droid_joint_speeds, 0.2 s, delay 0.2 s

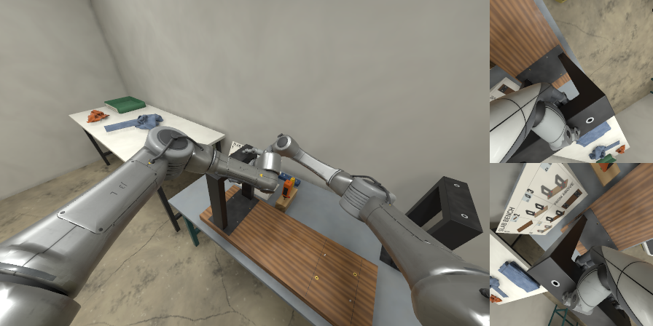R joints 60 31 -50 49 -73 50 -61, 828 -24 1093, 41 91 -2, 0 -2 -100, 31, tips 16 32 133, 26 80 136, 6 80 136, -12 81 132. L joints 91 12 -106 78 62 -98 -38, 722 61 1097, 60 80 0, 0 0 100, 32, tips 16 -35 132, 25 -83 136, 7 -83 136, -11 -84 131. Torso joints 861. Base. Head -2 37. Camera 149 -3 1572, 79 -3 -61, -4 -100 0

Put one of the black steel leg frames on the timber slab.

[0.04, -0.04, 0.02, -0.07, 0.01, -0.01, -0.03, 0.84, -0.001, 0.006, -0.005, 0.000, 0.006, 0.000, 0.000, 0.007, 0.005, 0.000, 0.000, 0.000, 0.00, -0.01, 0.00, -0.02, 0.00, 0.01, -0.01, 0.84, 0.003, -0.008, -0.006, 0.000, -0.012, 0.004, 0.000, 0.000, 0.000, 0.000, 0.000, 0.000, -0.002, 0.000, 0.000, 0.00, 0.00, 0.00]
